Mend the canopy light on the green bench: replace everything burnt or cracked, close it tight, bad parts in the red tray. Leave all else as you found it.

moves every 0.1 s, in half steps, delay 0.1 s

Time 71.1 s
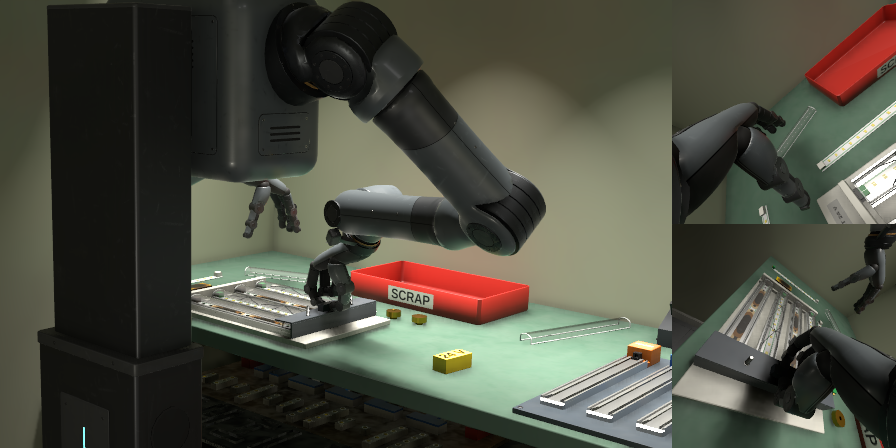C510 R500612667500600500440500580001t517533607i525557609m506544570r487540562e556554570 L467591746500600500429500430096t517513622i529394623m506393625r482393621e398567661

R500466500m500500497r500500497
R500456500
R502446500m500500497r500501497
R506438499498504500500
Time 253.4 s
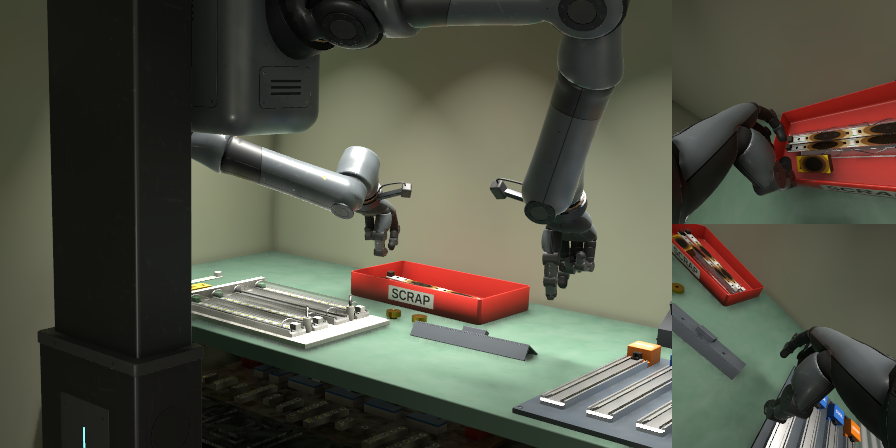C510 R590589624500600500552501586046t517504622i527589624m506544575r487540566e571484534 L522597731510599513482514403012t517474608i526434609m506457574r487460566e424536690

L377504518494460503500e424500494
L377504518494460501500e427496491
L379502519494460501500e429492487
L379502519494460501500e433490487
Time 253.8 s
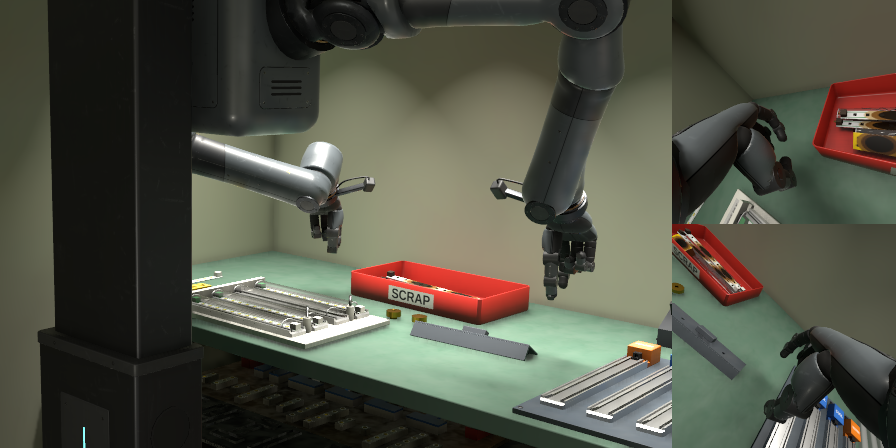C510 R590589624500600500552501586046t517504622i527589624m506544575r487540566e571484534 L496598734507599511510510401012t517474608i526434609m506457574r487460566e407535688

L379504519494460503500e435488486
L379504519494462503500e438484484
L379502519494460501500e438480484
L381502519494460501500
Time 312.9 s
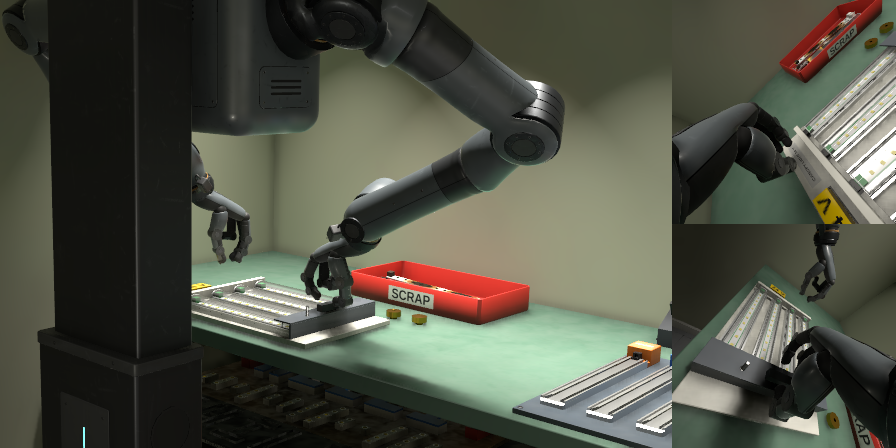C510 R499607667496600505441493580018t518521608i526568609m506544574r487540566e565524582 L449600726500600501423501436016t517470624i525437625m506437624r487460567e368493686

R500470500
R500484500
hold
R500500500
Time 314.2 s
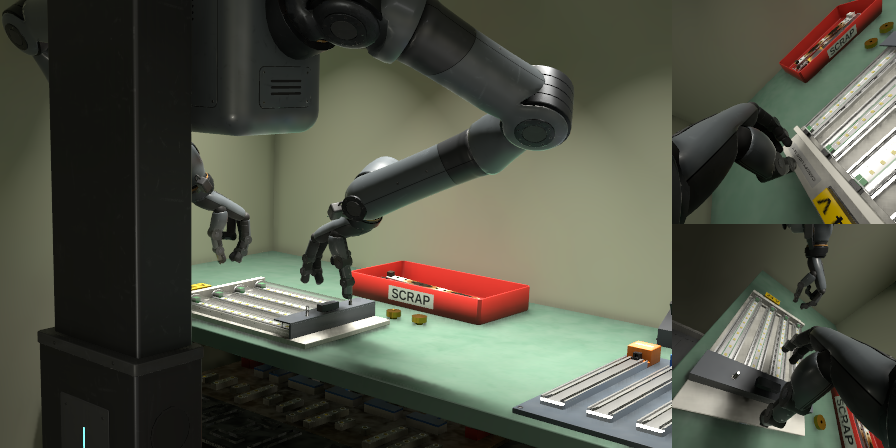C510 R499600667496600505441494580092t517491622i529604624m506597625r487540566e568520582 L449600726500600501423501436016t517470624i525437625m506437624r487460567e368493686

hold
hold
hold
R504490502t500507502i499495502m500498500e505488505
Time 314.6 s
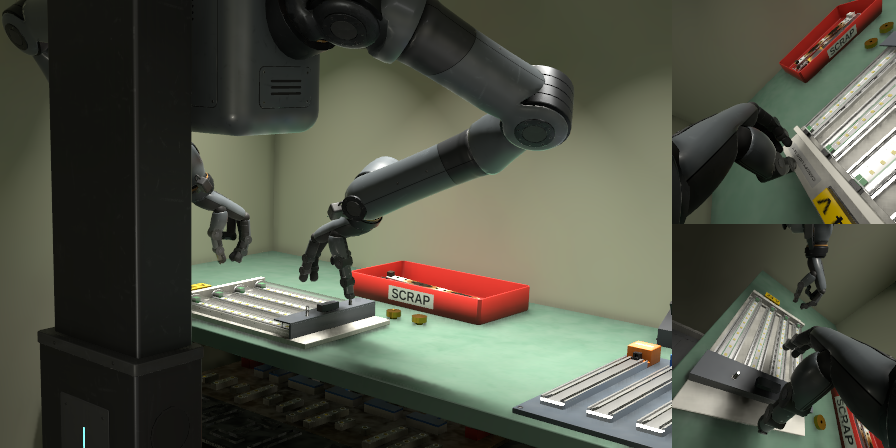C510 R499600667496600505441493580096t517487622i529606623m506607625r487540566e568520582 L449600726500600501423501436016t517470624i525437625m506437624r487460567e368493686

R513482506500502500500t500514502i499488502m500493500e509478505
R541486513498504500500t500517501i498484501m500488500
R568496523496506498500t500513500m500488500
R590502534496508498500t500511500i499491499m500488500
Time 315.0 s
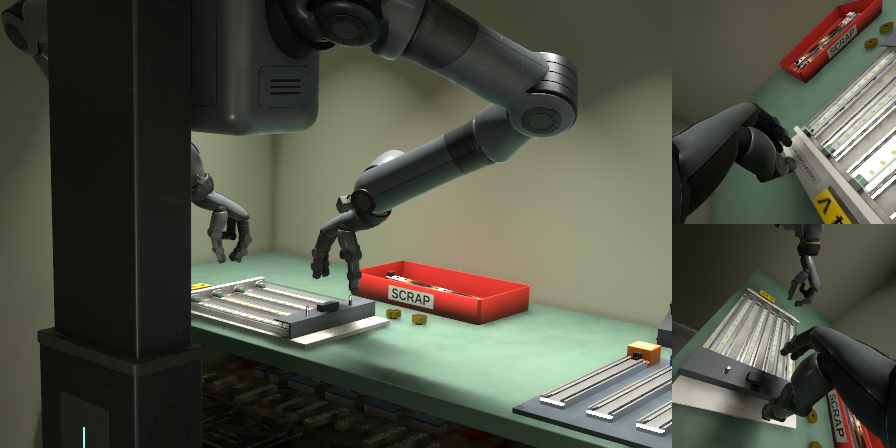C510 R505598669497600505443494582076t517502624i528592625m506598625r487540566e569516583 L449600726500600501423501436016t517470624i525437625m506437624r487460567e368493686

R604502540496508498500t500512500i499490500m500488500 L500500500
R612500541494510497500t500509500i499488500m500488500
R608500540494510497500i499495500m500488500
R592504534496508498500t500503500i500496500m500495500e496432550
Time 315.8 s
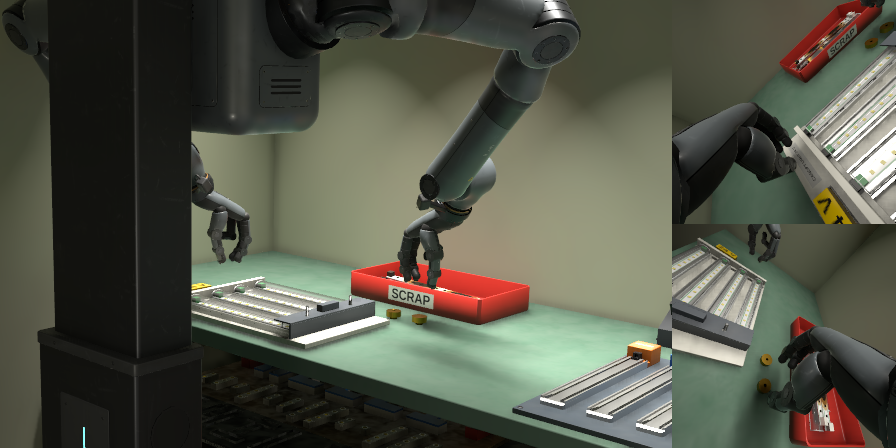C510 R541600683500600500451500587045t517516624i526577625m506579624r487540566e570492598 L449600726500600501423501436016t517470624i525437625m506437624r487460567e368493686

Rt500512498i500494499m500494499r500500498
Rt499500500i500501500m500499500r500500501
Rt500497500i500502500r500500501
hold
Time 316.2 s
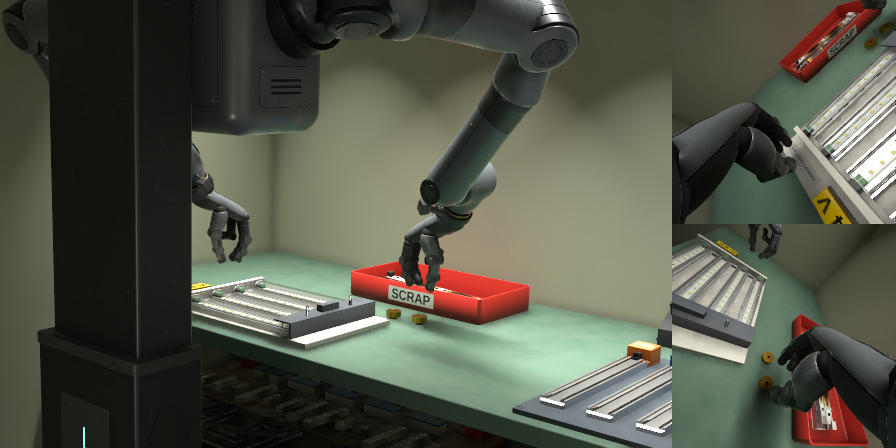C510 R541601683500600500451500587037t517521623i526575624m506575624r487540566e570494599 L449600726500600501423501436016t517470624i525437625m506437624r487460567e368493686

hold
hold
R500510502
R498524504
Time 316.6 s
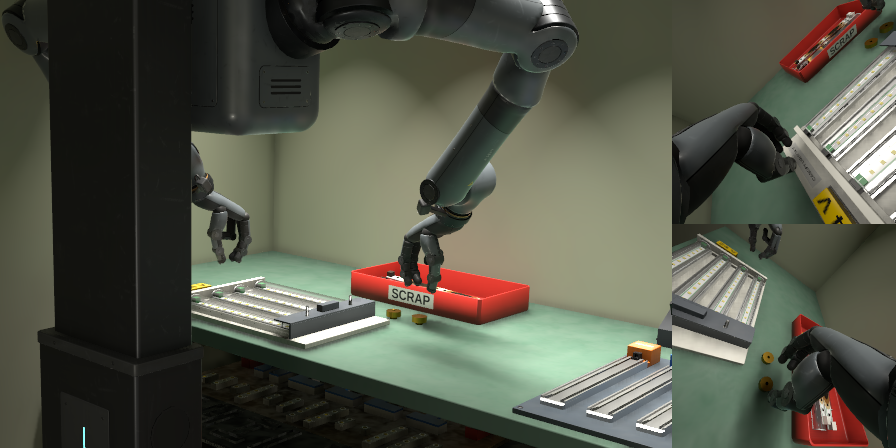C510 R541601683500600500452500587043t517517623i526577625m506577624r487540567e570494598 L449600726500600501423501436016t517470624i525437625m506437624r487460567e368493686

R495544505
R495558507
R495556505
R500544502
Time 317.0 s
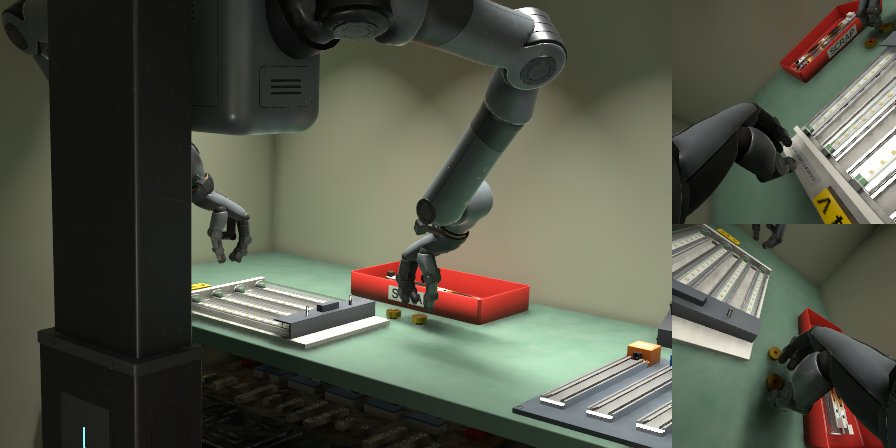C510 R540612684500600500451500587043t517517623i526577625m506577624r487540567e567500602 L449600726500600501423501436016t517470624i525437625m506437624r487460567e368493686

R502530500
R500518500
R500508500
hold
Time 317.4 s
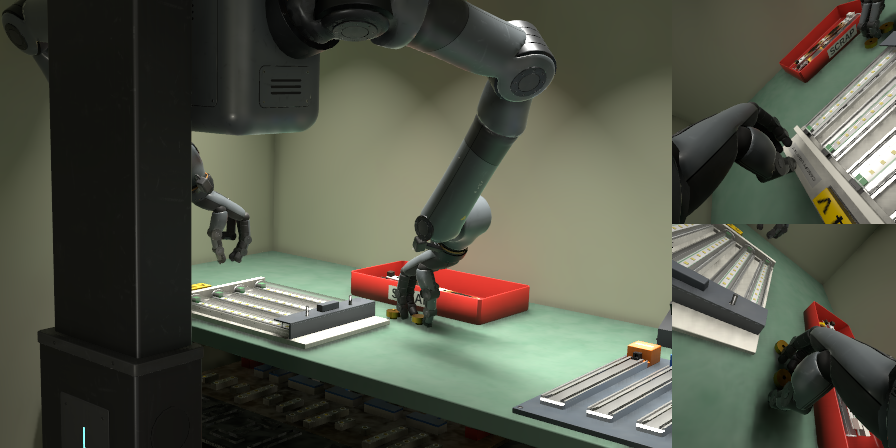C510 R540618684500600500452500587043t517517623i526577625m506577624r487540567e564504604 L449600726500600501423501436016t517470624i525437625m506437624r487460567e368493686

hold
R500500500
Rt500503500i500498500m500497500
Rt500505500i500495500m500495500
hold
Rt500504500i500495500m500495500
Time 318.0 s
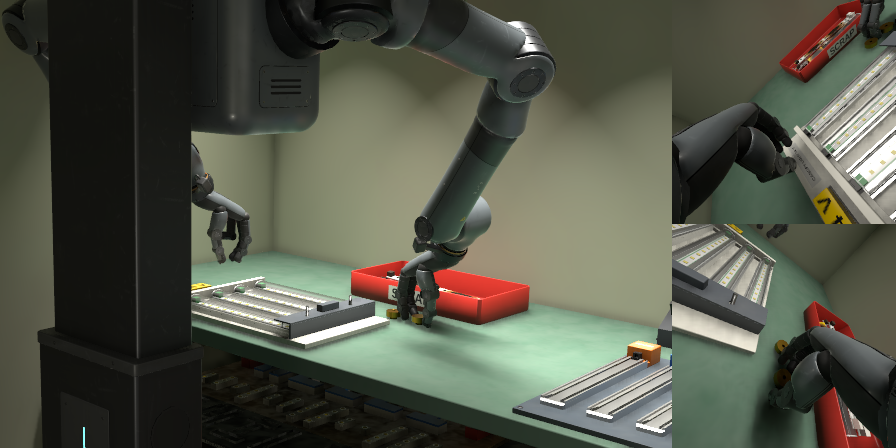C510 R540618684500600500452500587037t517520623i526574625m506573624r487540567e564505605 L449600726500600501423501436016t517470624i525437625m506437624r487460567e368493686

Rt500503500i500496500m500495500
Rt500503500i500496500m500495500
Rt500503500i500496500m500495500
Rt500504500i500496500m500495500
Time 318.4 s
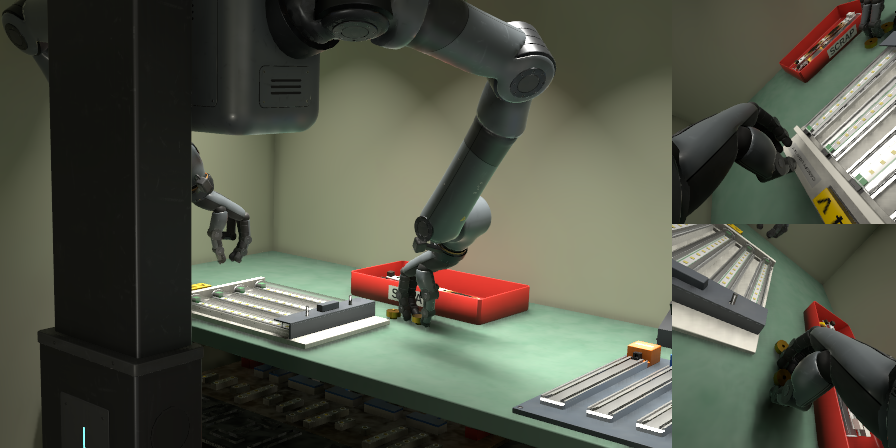C510 R540618684500600500452500587028t517524623i526569624m506567624r487540567e564505605 L449600726500600501423501436016t517470624i525437625m506437624r487460567e368493686

Rt500504500i500496500m500495500
Rt500504500i500496500m500495500
Rt500499500i500496500m500501500
Ri500495500m500501500
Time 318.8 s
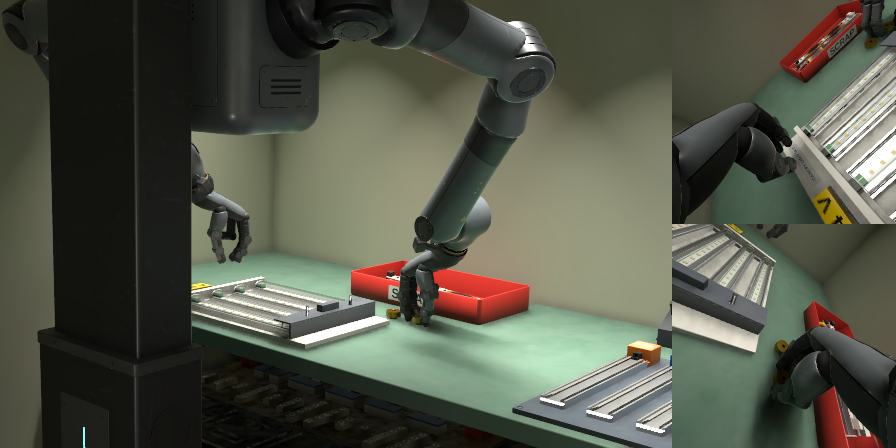C510 R540617684500600500452500587021t517526624i525564625m506564625r487540567e564505605 L449600726500600501423501436016t517470624i525437625m506437624r487460567e368493686

Ri500495500
Rt500501500i500499500m500499500
Rt500508498i500499499m500496498r500500499
Rt501512498i500498499m500495498r500500497
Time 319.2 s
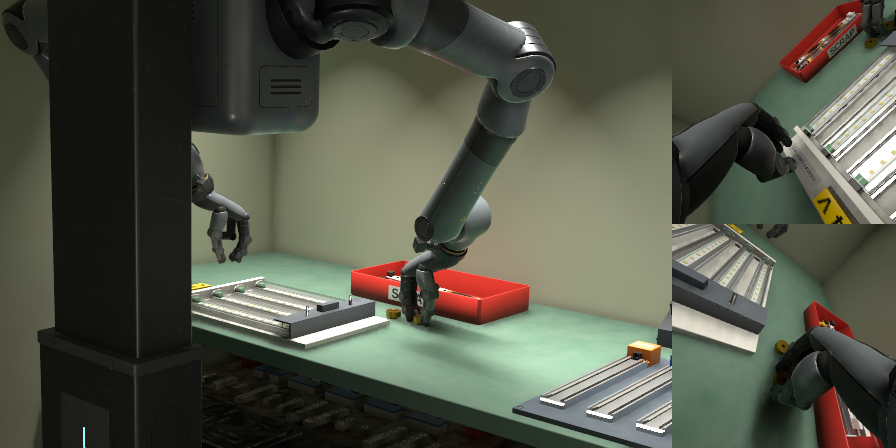C510 R540618684500600500452500587021t517524624i525561625m506564625r487540567e564505604 L449600726500600501423501436016t517470624i525437625m506437624r487460567e368493686

hold
R500494500t501510498i500496499m500495498r500500497
R500484500t501511497i500494498m500493497r500500497
R502474500t501512497r500500497
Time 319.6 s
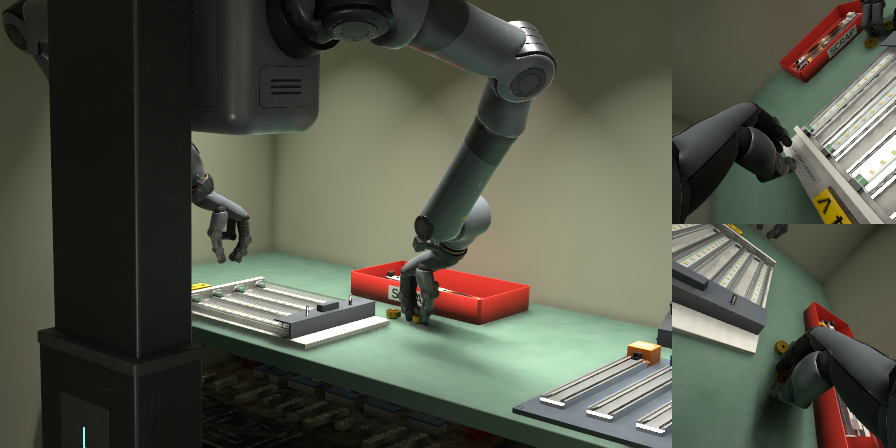C510 R540617684500600500451500587018t517528623i525561625m506564625r487540563e564505604 L449600726500600501423501436016t517470624i525437625m506437624r487460567e368493686

R502468500t501514497i499493498m500492498r500500497
R500466500m500492497r500500497
R498470498t501514496
R500482498t501515496i499493498m500491497r500501497
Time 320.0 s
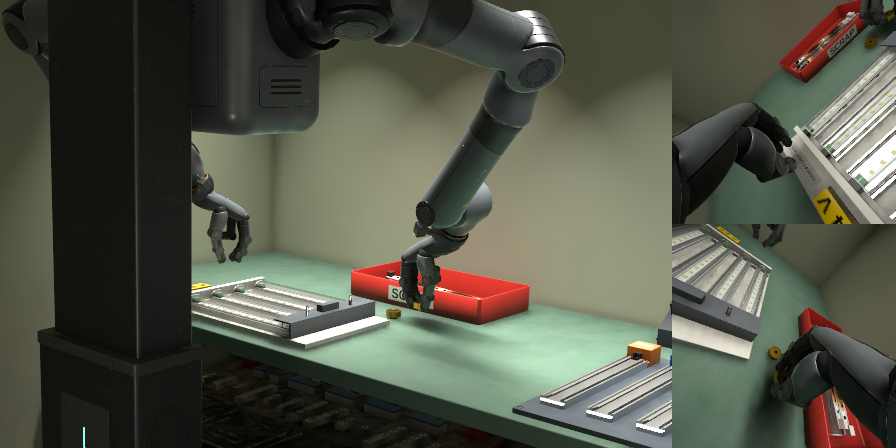C510 R540610684500600500452500588018t517528624i525561624m506563625r487540560e566501602 L449600726500600501423501436016t517470624i525437625m506437624r487460567e368493686

R500494500
hold
Rt501516495i499492497m500491496r500501499
hold
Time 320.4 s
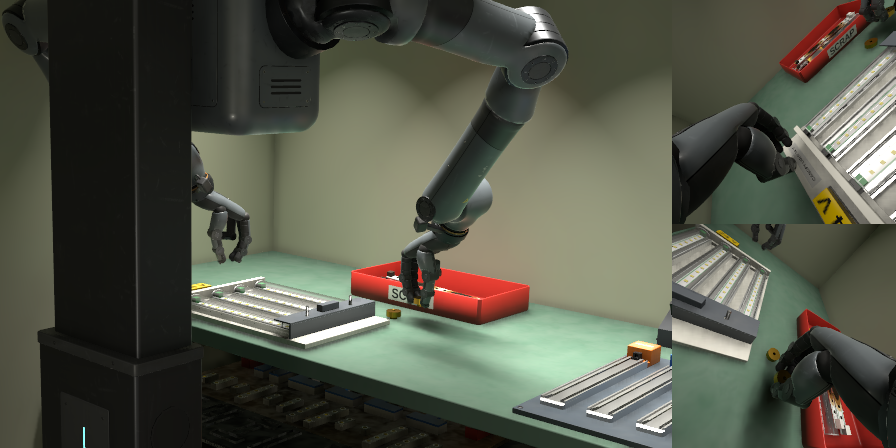C510 R540609684500600500452500587017t517528624i525561624m506563625r487541557e567500601 L449600726500600501423501436016t517470624i525437625m506437624r487460567e368493686

Rt501517495r500501499
Rm500491496
Rt501518495r500501500e504514488
Rm500490496e508530473
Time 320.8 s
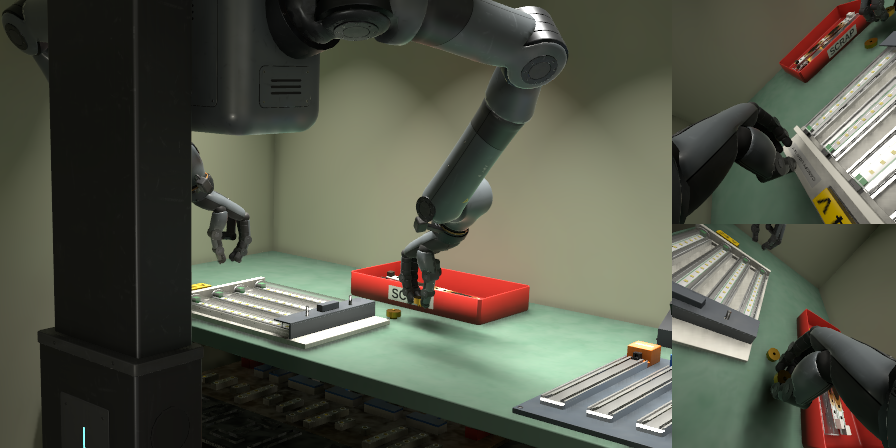C510 R540609684500600500451500587017t517528623i525560624m506563625r486542556e567500601 L449600726500600501423501436016t517470624i525437625m506437624r487460567e368493686

R500500500t502519494e507544463
R500498500i499492497e503550460
Re499552460
Re495556459
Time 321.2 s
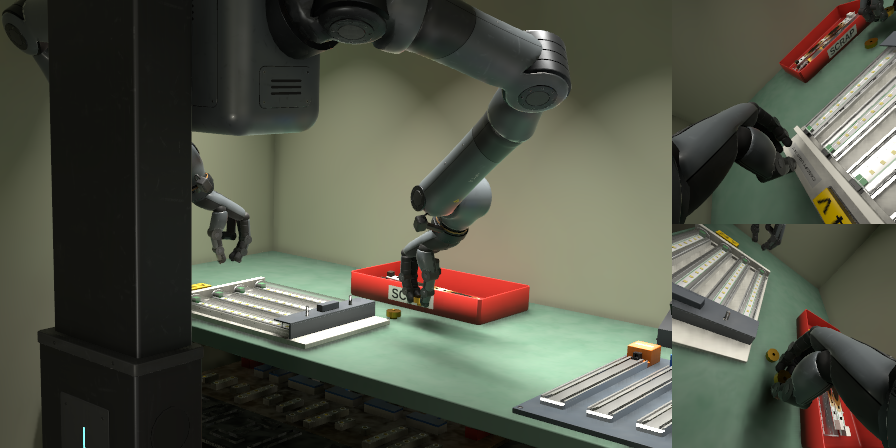C510 R540609684500600500451500587017t517528623i525560624m506563625r486543557e568508594 L449600726500600501423501436016t517470624i525437625m506437624r487460567e368493686

R500500500e489560460
Re483560463
Re478560467
Re472560470
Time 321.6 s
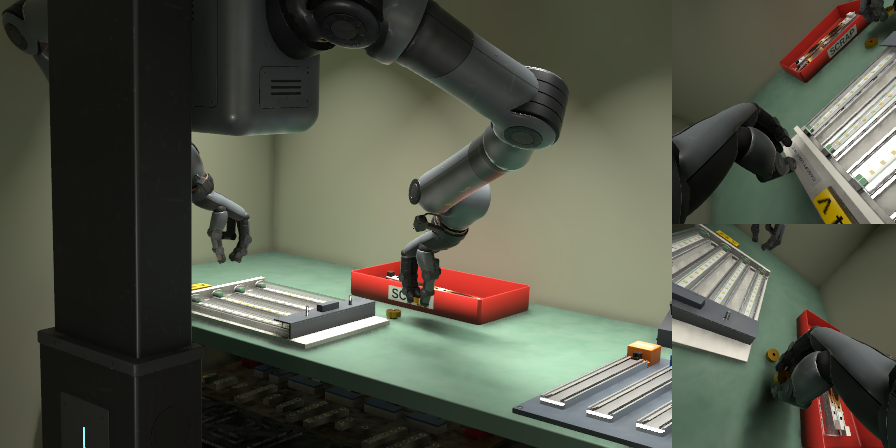C510 R540609684500600500451500587017t517528623i525560624m506563625r486543557e566520586 L449600726500600501423501436016t517470624i525437625m506437624r487460567e368493686

R500498502e469556474
Re478536483
R500500500
hold
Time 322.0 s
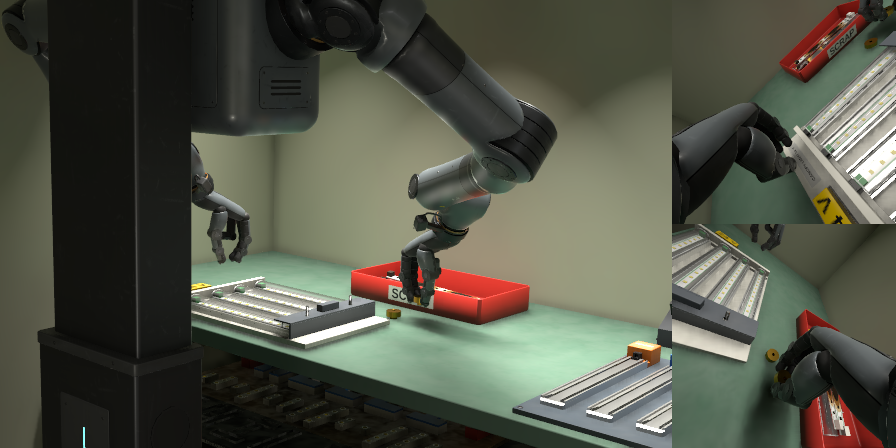C510 R540609684500600500451500587017t517528623i525560624m506563625r486543557e561531581 L449600726500600501423501436016t517470624i525437625m506437624r487460567e368493686

hold
R498486500 L505500489500504500500t500504500i500496500m500496500
R494470497 L512500471500512500500t500509500i501490500m500490500
R479452487500498500500 L521500444500522500500t500514500i501486500m500485500
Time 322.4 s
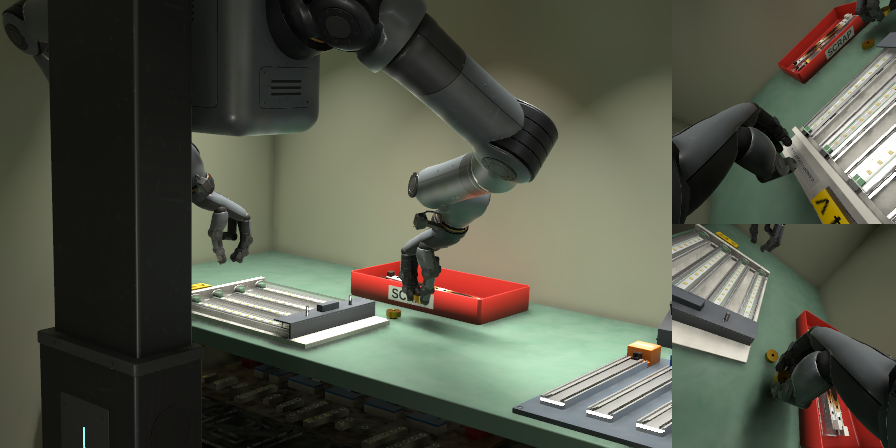C510 R540607684500600500451500587017t517528623i525560624m506563625r486543557e561531580 L450600724500600501422501438020t517471624i525435625m506435624r487460567e368493686

R461448475500494500500 L530500421498532500500t500512500i501488500m500488500
R429462457500490500500 L536500412498536500500t500508500e509498509
R404484443500486500500 L535500416500534500500
R391496438500484500500 L526500437498526500500i500499500m500499500
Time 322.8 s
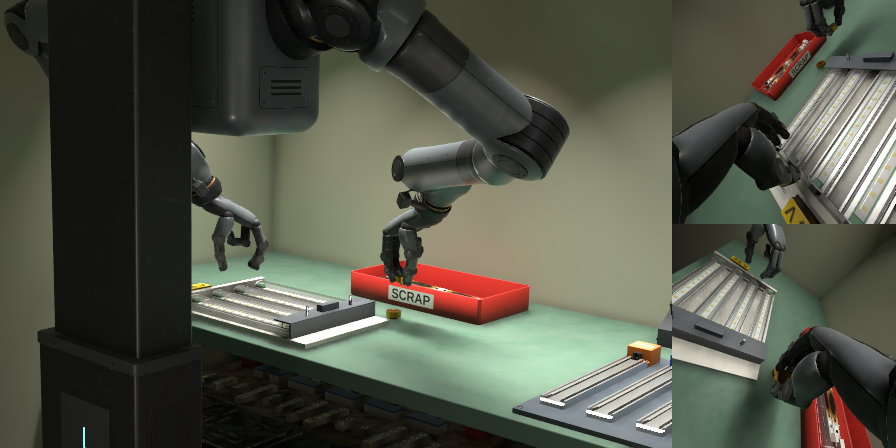C510 R528598677500600500447500585017t517528623i525560624m506563625r486543557e563530575 L456600708500600501410500457046t517484624i526422625m506422624r487460567e369493687

R387498437500482500500 L515500460498516500500
R387500435500482502500 L506500483498508500500
R389500435500484502500
R399500441500486500500 L500500500
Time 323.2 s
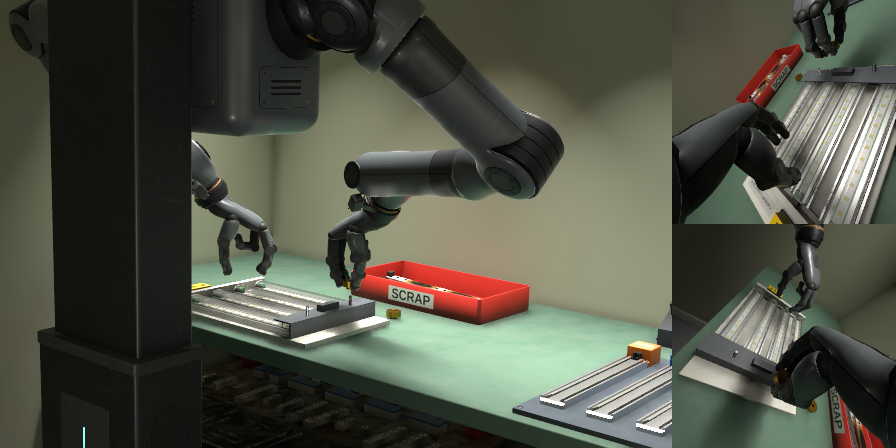C510 R505598664500600500436500577017t517528623i525560624m506563625r486543557e560535568 L459601700500600500405500467048t517485624i526421625m506421624r487460567e370494688

R414502451500488500500
R448512469500492502500
R479522487
R496518498
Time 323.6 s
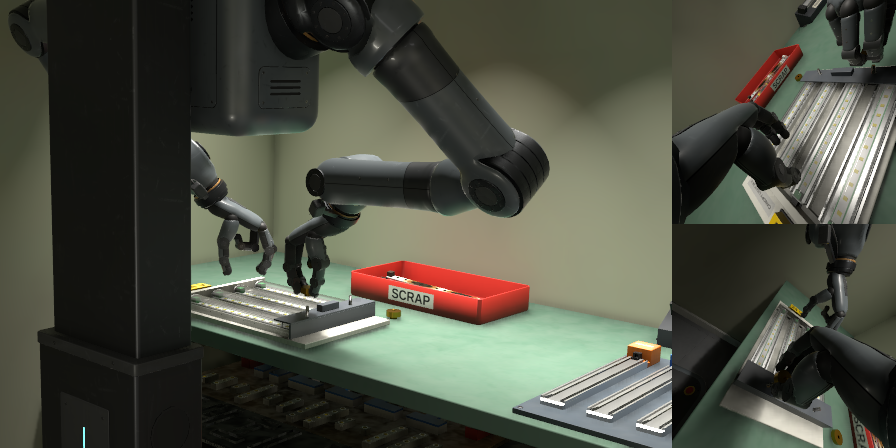C510 R490600655500600500431500572017t517528623i525560624m506563625r486543557e555540564 L459601700500600500405500467048t517485624i526421625m506421624r487460567e370494688

R500506500500498500500
hold
hold
hold
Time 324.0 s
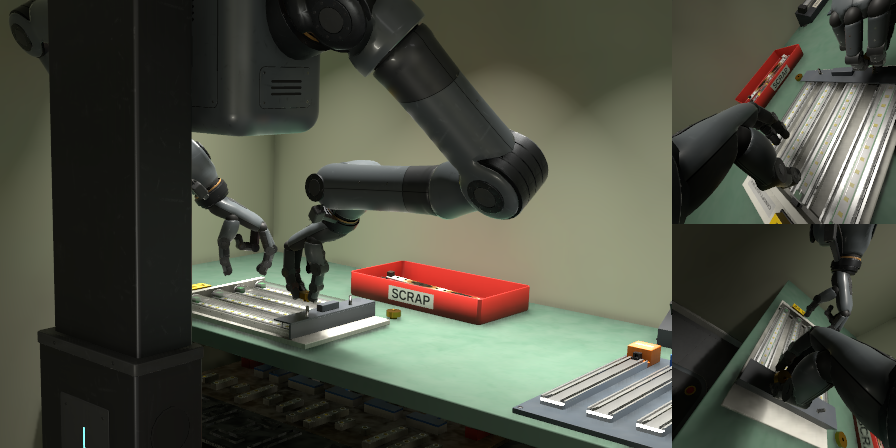C510 R489602655500600500430500572017t517528623i525560624m506563625r486543557e555541564 L459601701500600500405500467048t517485624i526421625m506421624r487460567e370494688

R500506498
R500514498502498498500
R500518498
R500514500
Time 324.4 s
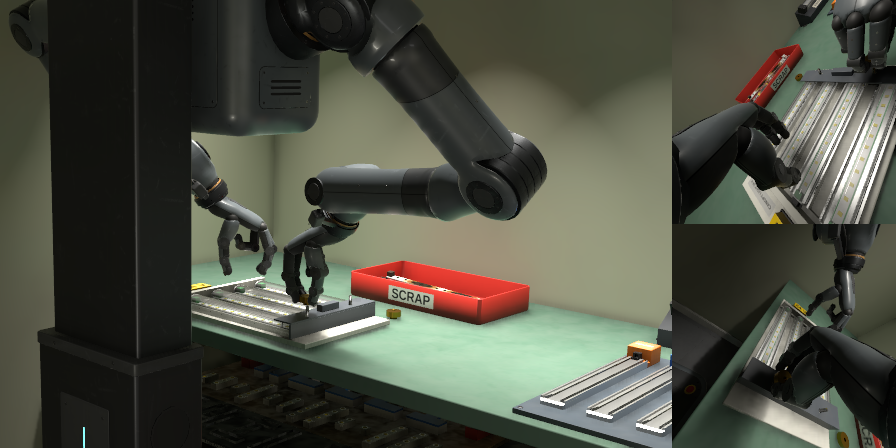C510 R489604654501600501430500571017t517528623i525560624m506563625r486543557e554541564 L459601701500600500405500467048t517485624i526421625m506421624r487460567e370494688

hold
R500502500
hold
hold
R500504500
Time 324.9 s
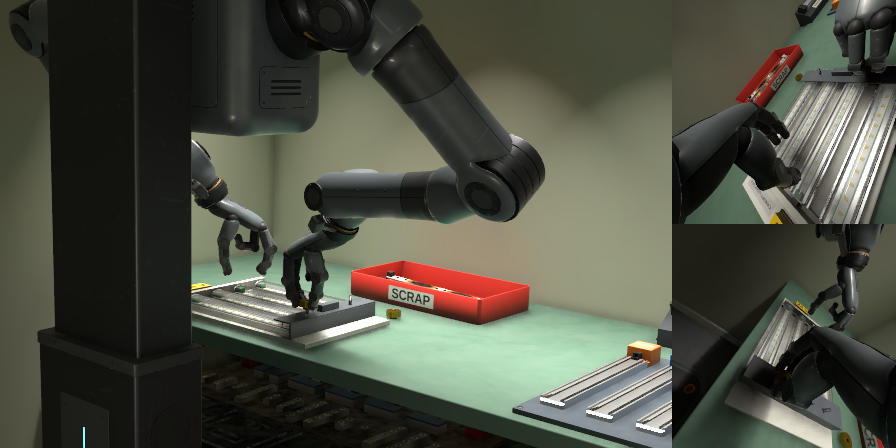C510 R489605655501600501430500571017t517528623i525560624m506563625r486543557e554541564 L459601701500600500405500467048t517485624i526421625m506421624r487460567e370494688

R500508500
R500510500
R500508500
hold
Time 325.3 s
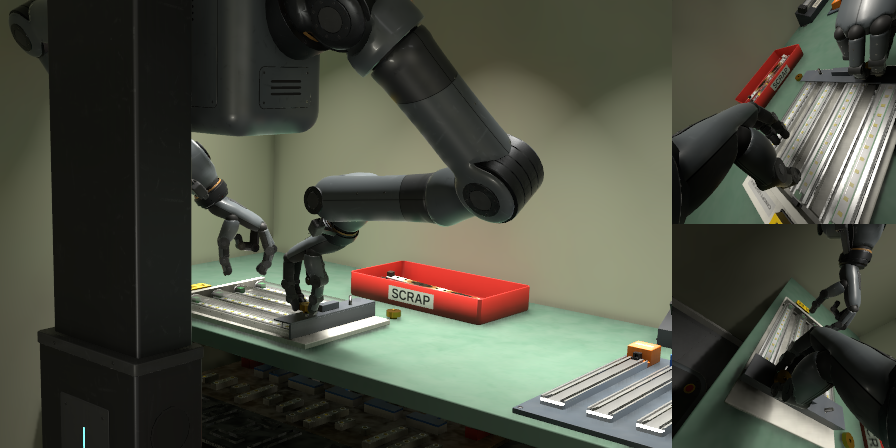C510 R490607655501600501430500571017t517528623i525560624m506563625r486543557e553542564 L459601701500600500405500467048t517485624i526421625m506421624r487460567e370494688

hold
Rt501514496i500494498m500492496
Rt500505499i500498499m500497499
Rt500499500i500501500m500501500
Rt500499500i500501500m500501500
Rt500499500i500502500m500502500
Rt500498500i500502500m500502500
Rt500495500i501507500m500507500r500499501
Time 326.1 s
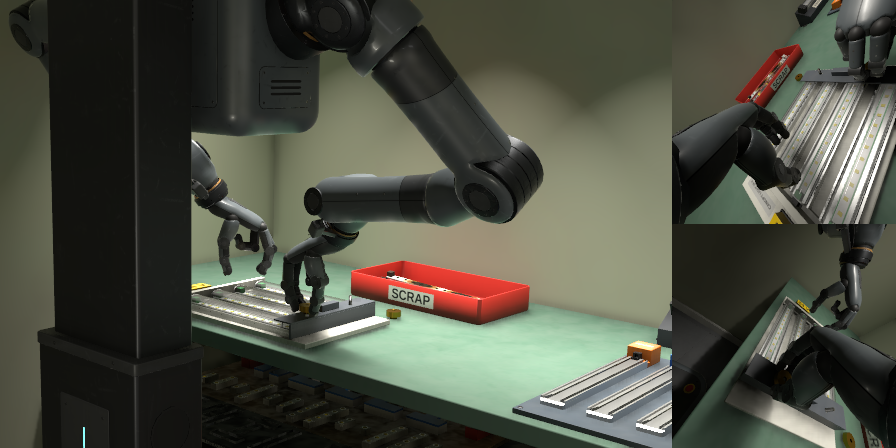C510 R490607655501600501430500571022t517525623i525562624m506565625r486543557e553542564 L459601701500600500405500467048t517485624i526421625m506421624r487460567e370494688

Rt500490500i501512501m500511500r500499505
Rt500493500i501511501m500509500r500497507
Ri501507500r500498507
Rr500499505
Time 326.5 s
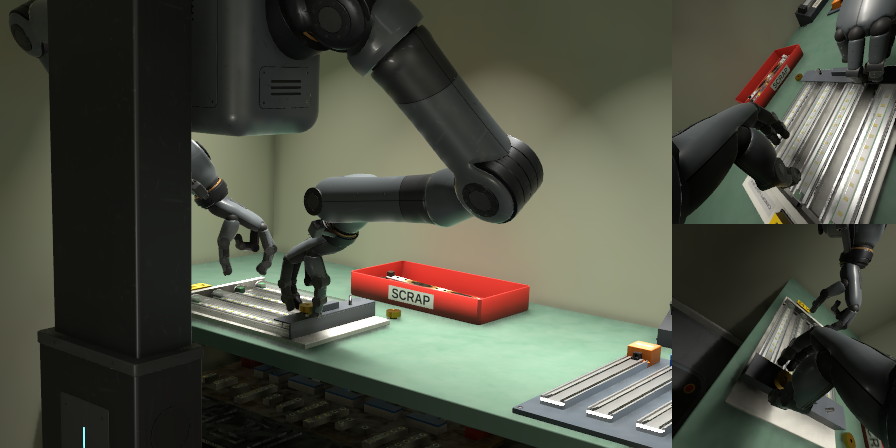C510 R489607655501600501430500571040t517518623i526574625m506576625r487541562e553542564 L459601701500600500405500467048t517485624i526421625m506421624r487460567e370494688

Rr500500503
R498500500i500501500r500500502 L500502500
R482498498 L498508502
R464498499 L496516503
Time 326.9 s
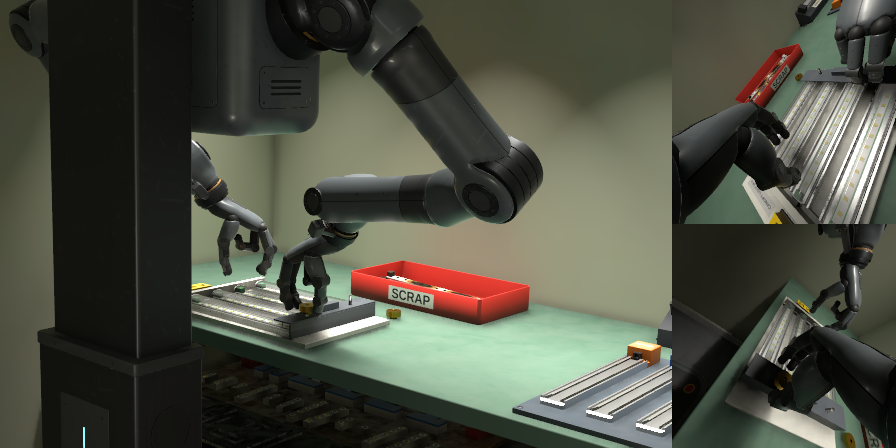C510 R489607655501600501430500571042t517517623i526576624m506576625r487540566e553542564 L459601701500600500405500467048t517485624i526421625m506421624r487460567e370494688

R454498512 L495526505
R458500527 L493534507500498500500
R479500540 L495532505
R502500545t500501500 L498526502
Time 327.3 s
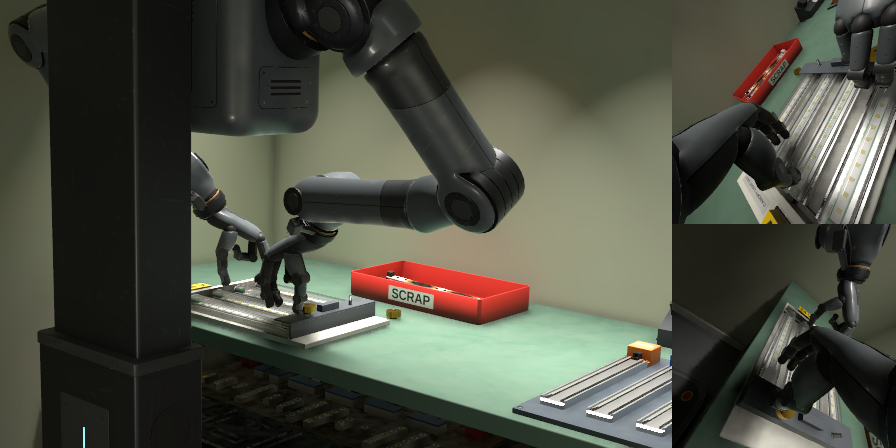C510 R480607658501600501430500571042t517517623i526576625m506576625r487540567e548546568 L458607702500600500406500467048t517485624i526421625m506421624r487460567e370498687

R526498536 L502518500
R540500521t497500500 L500514498
R544502500t496497500 L498514498m500498501
R540504483t495493501 Li500499500
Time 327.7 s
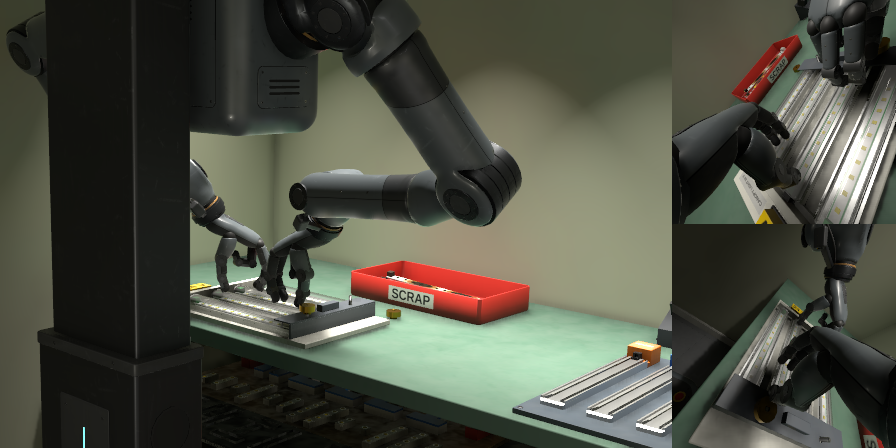C510 R484606664501600501430499571034t519525623i526576625m506576625r487540567e548545574 L458609702501600500406501466047t516486624i526422624m506422624r487460567e370502686

R530506468t496488501
R516508456t499484502 Lm500497502
R490508450t502481502 L498514498i500498501
R465506457t507485502 Lm500496502
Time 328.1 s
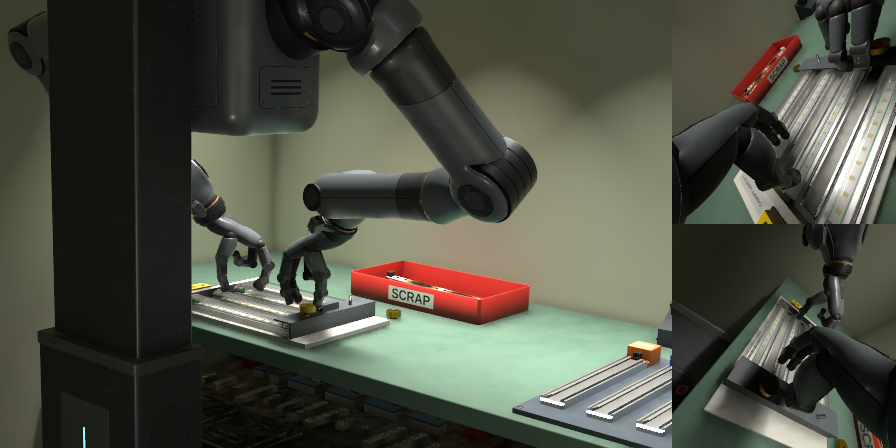C510 R489607659501600502430500571041t510518623i526576625m506576625r487540567e552543568 L458609702500600500406500467047t516487624i526423624m506424623r487460567e370502686

R455500492t506495501 Lt501498500i500496501m500494503
R457500525t503504500 Lm500494502
R480502544t501508500 Lt501498500i500496500m500494502
R506502545 Lm500494502
